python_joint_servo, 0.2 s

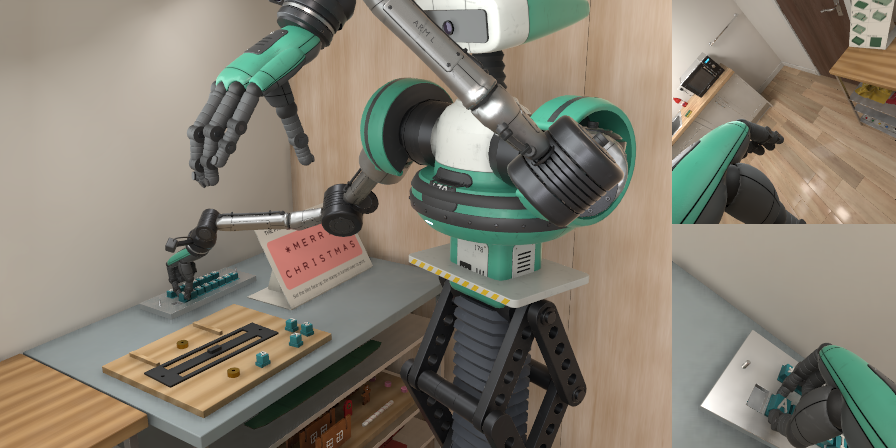R joints -2 40 32 64 13 -56 38, 315 -739 38, 0 0 -100, 33 -94 0, 4, tips 15 33 124, 16 60 125, 7 44 63, -10 42 56, -22 41 51. L joints 98 38 -50 75 62 -103 26, 562 248 575, 0 0 -100, -100 0 0, 96, tips 15 12 123, 21 -106 124, 4 -106 125, -13 -107 122, -28 -104 102. Torso joints 423. Base. Camera 875 903 728, -51 -81 -29, -84 54 -3
right.servo_j([-0.031, 0.707, 0.553, 1.115, 0.232, -0.979, 0.661])
right.gripper.move(0.004)
right.move_thumb(0.015, 0.033, 0.124)
right.move_index(0.016, 0.060, 0.125)
right.move_middle(0.007, 0.044, 0.063)
right.move_ring(-0.010, 0.042, 0.056)
right.move_little(-0.022, 0.041, 0.051)
left.servo_j([1.715, 0.658, -0.879, 1.306, 1.087, -1.791, 0.457])
left.gripper.move(0.096)
left.move_thumb(0.015, 0.012, 0.123)
left.move_index(0.021, -0.106, 0.124)
left.move_middle(0.004, -0.106, 0.125)
left.move_ring(-0.013, -0.107, 0.122)
left.move_little(-0.028, -0.104, 0.102)
torso.move(0.423)
base.move(0.000, 0.000, 0.000)

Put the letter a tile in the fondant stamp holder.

right.servo_j([-0.028, 0.707, 0.551, 1.109, 0.231, -0.975, 0.660])
right.gripper.move(0.000)
right.move_thumb(0.017, 0.047, 0.119)
right.move_index(0.018, 0.046, 0.120)
right.move_middle(0.007, 0.044, 0.062)
right.move_little(-0.021, 0.041, 0.052)
